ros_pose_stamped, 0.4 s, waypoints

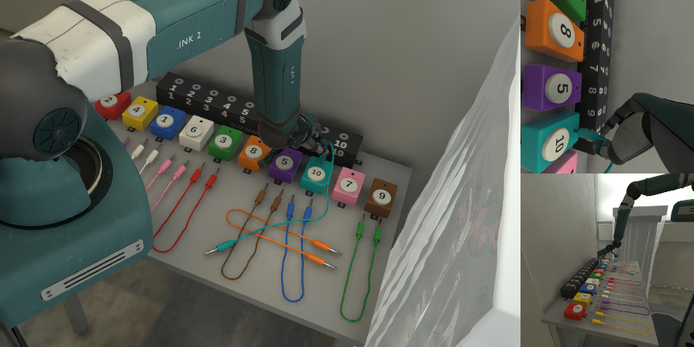R 674 119 816, 58 -39 -71, 56 83 0, 5, tips 17 33 124, 16 62 125, 7 44 65. Base. Camera -12 -411 1653, 46 48 -75, 79 -60 9
pose: {position: {x: 0.6741, y: 0.1193, z: 0.8160}, orientation: {x: 0.270, y: 0.884, z: -0.111, w: 0.364}}
gripper: {position: 0.0049}
thumb: {thumb_x: 0.0168, thumb_y: 0.0330, thumb_z: 0.1235}
index: {index_x: 0.0163, index_y: 0.0622, index_z: 0.1249}
middle: {middle_x: 0.0069, middle_y: 0.0436, middle_z: 0.0654}
base: {forward: 0.0000, left: 0.0000, turn_left: 0.000}

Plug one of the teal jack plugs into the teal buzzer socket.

pose: {position: {x: 0.6735, y: 0.1199, z: 0.8160}, orientation: {x: 0.271, y: 0.884, z: -0.111, w: 0.364}}
gripper: {position: 0.0010}
thumb: {thumb_x: 0.0151, thumb_y: 0.0351, thumb_z: 0.1248}
index: {index_x: 0.0158, index_y: 0.0567, index_z: 0.1259}
middle: {middle_x: 0.0059, middle_y: 0.0437, middle_z: 0.0744}
base: {forward: 0.0002, left: 0.0000, turn_left: 0.000}
